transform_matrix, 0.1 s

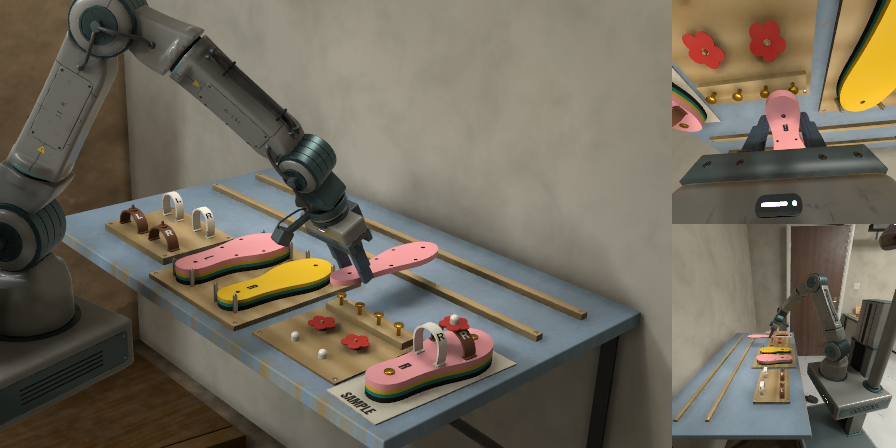R 384 -429 84, 44 -11 -89, 25 97 0, 44. Base. Camera -775 -1236 719, 75 55 -37, 60 -80 3
matrix: -0.862 0.247 0.443 0.384 0.219 0.969 -0.114 -0.429 -0.457 -0.001 -0.890 0.084; gripper: 0.044
base: 0.000 0.000 0.000

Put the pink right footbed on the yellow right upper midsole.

matrix: -0.864 0.245 0.440 0.355 0.220 0.970 -0.107 -0.379 -0.453 0.004 -0.891 0.089; gripper: 0.039
